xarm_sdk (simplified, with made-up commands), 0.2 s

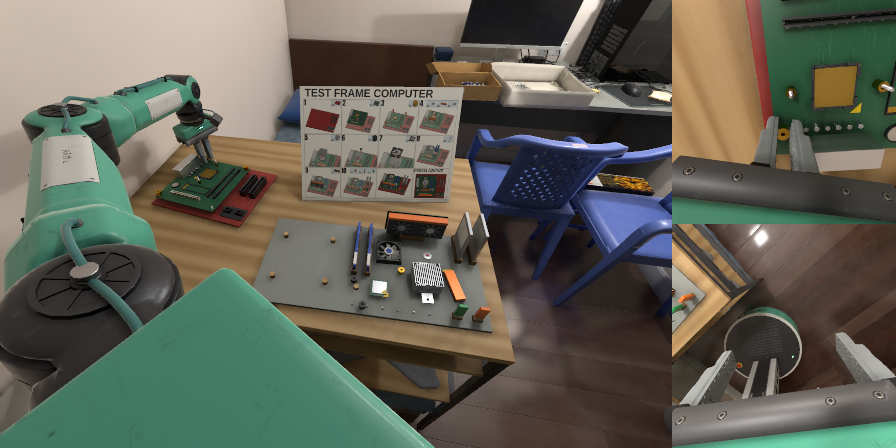R 442 -235 284, 0 0 -100, 0 -100 0, 110. L 451 867 44, 0 1 -100, -99 -12 0, 13. Base. Head 40 47. Camera 115 53 577, 52 44 -73, 64 -77 0
right.set_servo_cartesian([441.7, -235.0, 283.6, 180.0, 0.1, 0.0])
right.set_gripper_position(850)
left.set_servo_cartesian([451.1, 866.7, 44.5, 179.9, 0.3, -82.9])
left.set_gripper_position(103)
base.move(0.0, 0.0, 0.0)
head.move(39.9, 47.1)

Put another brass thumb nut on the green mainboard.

right.set_servo_cartesian([441.4, -235.1, 283.6, 180.0, 0.1, 0.0])
left.set_servo_cartesian([451.1, 865.6, 44.9, 179.8, 0.3, -79.8])
left.set_gripper_position(218)
base.move(0.0, 0.1, 0.0)
